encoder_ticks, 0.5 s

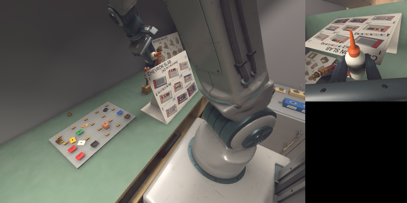R joints -53 30 -77 117 -7 51 -18, 437 -179 334, -12 -56 -82, -7 83 -55, 31. Torso joints 585. Base. Camera 82 300 562, 46 -63 -62, -80 -60 1
1440,2387,1168,3377,1968,2627,1838,31,585,0,0,2048

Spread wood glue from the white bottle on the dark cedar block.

1454,2389,1266,3425,1986,2727,1714,27,586,0,0,2048
